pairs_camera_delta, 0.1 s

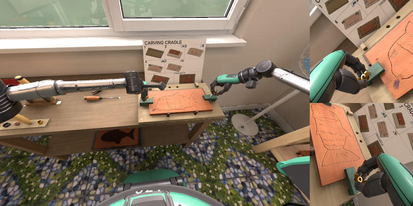R 354 -60 598, -2 61 79, -75 -53 40, 9, tips 16 35 124, 24 59 125, 6 60 126, -10 41 59, -22 40 54. L -59 -30 567, -2 61 79, -4 79 -61, 10, tips 15 -33 125, 24 -58 125, 7 -58 127, -10 -42 59, -22 -41 54. Base. Head -6 44. Camera 510, 1 -62 -79

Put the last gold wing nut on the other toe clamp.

R: position x=-4 y=-7 z=+5 rotation rx=+0.2 ry=-5.1 rz=-6.7 grip=-9 thumb thumb_x=+0 thumb_y=+5 thumb_z=-1 index index_x=+0 index_y=-1 index_z=+0 middle middle_x=+0 middle_y=-5 middle_z=-2 ring ring_x=+0 ring_y=+0 ring_z=+0 little little_x=+0 little_y=+0 little_z=+0 | L: position x=+2 y=-10 z=+8 rotation rx=+0.3 ry=+2.0 rz=+1.9 grip=-10 thumb thumb_x=+0 thumb_y=-8 thumb_z=-2 index index_x=-1 index_y=+3 index_z=-1 middle middle_x=+0 middle_y=+5 middle_z=-3 ring ring_x=+0 ring_y=+0 ring_z=+0 little little_x=+0 little_y=+0 little_z=+0 | base forward=+0 left=+0 turn_left=+0.0
